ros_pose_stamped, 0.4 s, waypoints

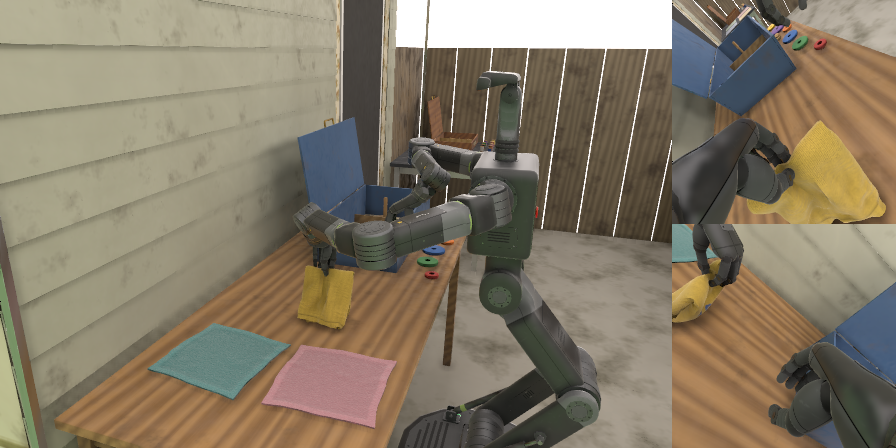R 310 -67 999, 0 -1 -100, 100 2 0, 29, tips 15 25 124, 21 69 125, 4 69 125, -13 70 122, -28 72 109. L 476 170 930, 1 3 -100, 0 100 3, 3, tips 16 -41 122, 21 -58 125, 4 -59 124, -13 -56 122, -28 -57 110. Base. Camera -62 1545 1572, 33 -89 -31, -94 -35 1
right_pose: {position: {x: 0.3105, y: -0.0668, z: 0.9986}, orientation: {x: 0.700, y: 0.714, z: -0.003, w: 0.003}}
right_gripper: {position: 0.0293}
right_thumb: {thumb_x: 0.0146, thumb_y: 0.0247, thumb_z: 0.1242}
right_index: {index_x: 0.0211, index_y: 0.0688, index_z: 0.1254}
right_middle: {middle_x: 0.0037, middle_y: 0.0692, middle_z: 0.1255}
right_ring: {ring_x: -0.0125, ring_y: 0.0696, ring_z: 0.1215}
right_little: {little_x: -0.0275, little_y: 0.0718, little_z: 0.1091}
left_pose: {position: {x: 0.4762, y: 0.1702, z: 0.9301}, orientation: {x: 0.002, y: 1.000, z: 0.015, w: 0.003}}
left_gripper: {position: 0.0027}
left_thumb: {thumb_x: 0.0158, thumb_y: -0.0408, thumb_z: 0.1218}
left_index: {index_x: 0.0210, index_y: -0.0582, index_z: 0.1246}
left_middle: {middle_x: 0.0039, middle_y: -0.0587, middle_z: 0.1243}
left_ring: {ring_x: -0.0129, ring_y: -0.0559, ring_z: 0.1220}
left_little: {little_x: -0.0279, little_y: -0.0574, little_z: 0.1096}
base: {forward: 0.0000, left: 0.0000, turn_left: 0.000}

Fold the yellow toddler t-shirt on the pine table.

right_pose: {position: {x: 0.3104, y: -0.0667, z: 0.9984}, orientation: {x: 0.700, y: 0.714, z: -0.003, w: 0.003}}
right_gripper: {position: 0.0294}
right_thumb: {thumb_x: 0.0148, thumb_y: 0.0245, thumb_z: 0.1242}
right_index: {index_x: 0.0210, index_y: 0.0689, index_z: 0.1254}
right_middle: {middle_x: 0.0037, middle_y: 0.0692, middle_z: 0.1254}
right_ring: {ring_x: -0.0125, ring_y: 0.0697, ring_z: 0.1215}
right_little: {little_x: -0.0275, little_y: 0.0717, little_z: 0.1091}
left_pose: {position: {x: 0.4763, y: 0.1888, z: 0.9723}, orientation: {x: -0.029, y: 1.000, z: 0.005, w: 0.002}}
left_gripper: {position: 0.0000}
left_thumb: {thumb_x: 0.0167, thumb_y: -0.0478, thumb_z: 0.1193}
left_index: {index_x: 0.0207, index_y: -0.0527, index_z: 0.1226}
left_middle: {middle_x: 0.0039, middle_y: -0.0572, middle_z: 0.1236}
left_ring: {ring_x: -0.0129, ring_y: -0.0556, ring_z: 0.1219}
base: {forward: -0.0002, left: 0.0000, turn_left: 0.000}
